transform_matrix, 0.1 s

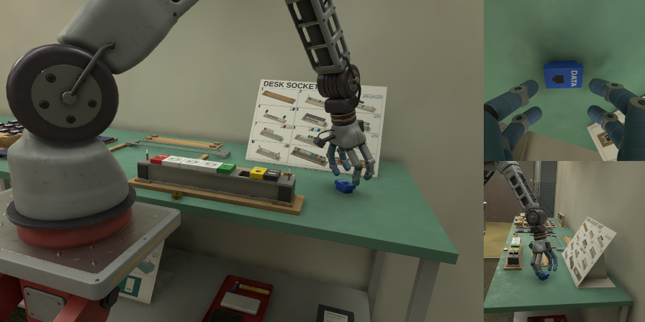R 786 -424 50, 20 -25 -95, 78 63 0, 59, tips 19 -38 146, 18 37 147, -18 37 146, -18 -37 146. Base. Camera -65 -368 322, 91 27 -30, 30 -95 4
matrix: -0.593 0.779 0.204 0.786 0.736 0.627 -0.253 -0.424 -0.325 0.000 -0.946 0.050; gripper: 0.059; thumb: 0.019 -0.038 0.146; index: 0.018 0.037 0.147; middle: -0.018 0.037 0.146; ring: -0.018 -0.037 0.146
base: 0.000 0.000 0.000

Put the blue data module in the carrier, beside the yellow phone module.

matrix: -0.593 0.779 0.204 0.785 0.737 0.627 -0.253 -0.423 -0.325 0.000 -0.946 0.036; gripper: 0.058; index: 0.018 0.038 0.147; middle: -0.018 0.038 0.146
